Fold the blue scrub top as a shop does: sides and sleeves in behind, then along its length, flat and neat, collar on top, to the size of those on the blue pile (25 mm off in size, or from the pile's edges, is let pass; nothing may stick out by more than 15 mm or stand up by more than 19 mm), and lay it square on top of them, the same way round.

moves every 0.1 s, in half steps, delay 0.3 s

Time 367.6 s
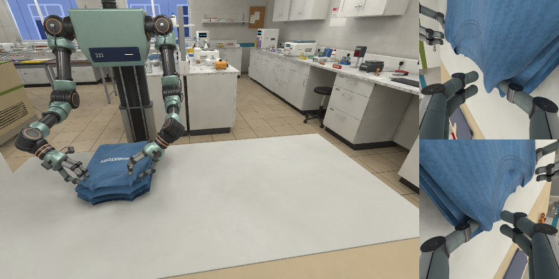C529 R372628408572567482565426484030t500476646i512524647m488523647e321574496 L425628416436567463558574534030t500523645i512477647m488476647e449575516

R497502504t500504499i500497499m500497499 L503500505t500496500i500505500m500505500
R495502503t500509497i500493498m500493498 L504500503m500503501
Rt500505500i500495500m500495500 L504502503t500499502i500503501m500502501
R497502504i500497501 L501502504t500497501i500504501m500504501
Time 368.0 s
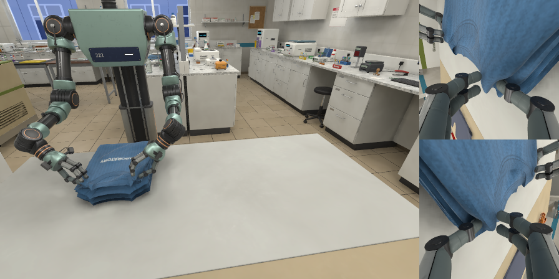C529 R371629408572567482565426484019t500482645i512518647m488517647e321574496 L425629417436567463558574534020t500518644i512482646m488481646e450575516

R497502504t500501502i500497501m500498501 L501502504t500496500i500504500m500505500
Rt500503499i500497499m500497499 Lt500498500i500501500m500502500
Rt500510496i500492497m500492497 Lt500492497i500506497m500506497
Rt500513494i500490496m500490496 Lt500487495i500511496m500509496
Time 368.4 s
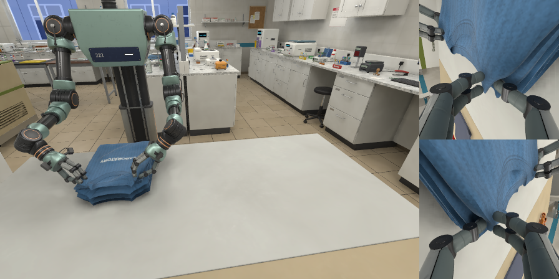C529 R371630408572567482565426484008t500488645i512513646m488512646e321574496 L426630417436567463558574534013t500515646i512486647m488485647e450575516

Rt500513494i500489496m500489496 Lt500484492i500514494m500512495
Rt500512494i500490496 L500496502
Rt500512494i500490496m500491496 Lt500486493m500510496
hold
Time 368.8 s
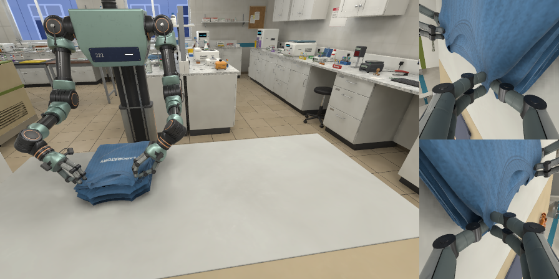C529 R371630408572567482565426484000t500493644i512509645m488507645e320574496 L426630417436567463558574534003t500509644i512489646m488490645e450575516

Rt500512494i500490496
hold
hold
Rm500491496
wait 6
L502496500
R498496500498500498500 L502496500498500502500
R498494500499500496500 L502496498497500504500
R498494498499500496500 L502496498497500505500
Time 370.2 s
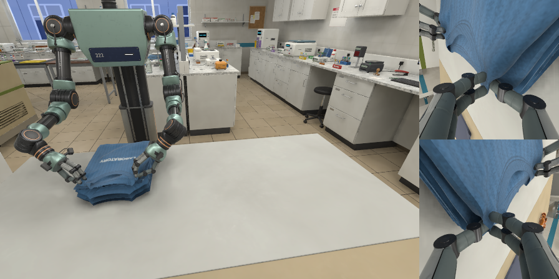C529 R371630408572567482565426484000t500493643i512508645m488506645e320574496 L426630417436567463558574534002t500509644i512490646m488491645e450575516

R498494498497500493500 L505494497497500505500
R496496497498500491500 L505494497496500507500
R496496497498500491500 L505494495495500507500
R497496495498500491500 L505496495495500507500
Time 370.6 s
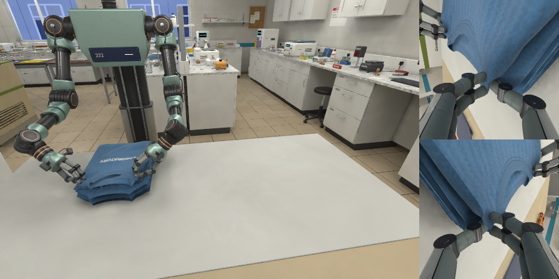C529 R370629408574565482563424484000t500493643i512508645m488506645e320574496 L427629416434565462556576533002t500509644i512490646m488491645e451575516

R497496495497500493500 L505498495496500507500
R497496495497500493500 L505498495496500507500
R499496496498500491500 L505498493495500507500
R497498495498500491500 L507498493495500507500
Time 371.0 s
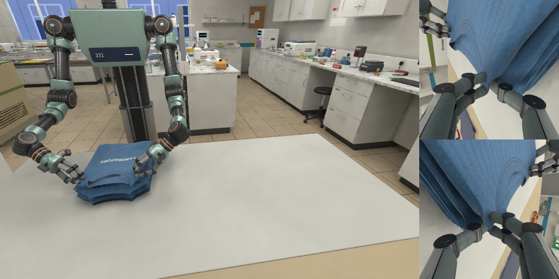C529 R370629406578560481558420486000t500493643i512508645m488506645e318574495 L428629415431560460552580531002t500509644i512490646m488491645e453574515

R497500495498500491500 L507498493495500507500
R495500493497500493500 L507500493497500505500
R497500493497500493500 L506500491497500505500
R497500495499500494500 L505500493497500505500
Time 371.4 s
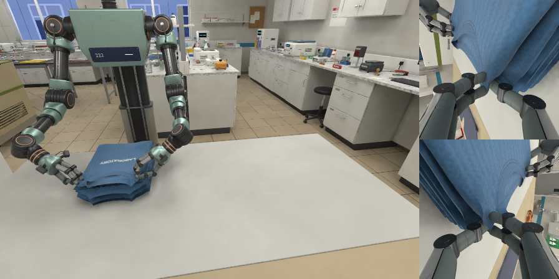C529 R370629405581555480554417487000t500493643i512508645m488506645e317573493 L429628413428555458548583528002t500509644i512490646m488491645e455573513

R498502500499500496500 L505500497497500504500
R498500500 L502500498497500504500
R498498502500500498500t500512494
L502498502
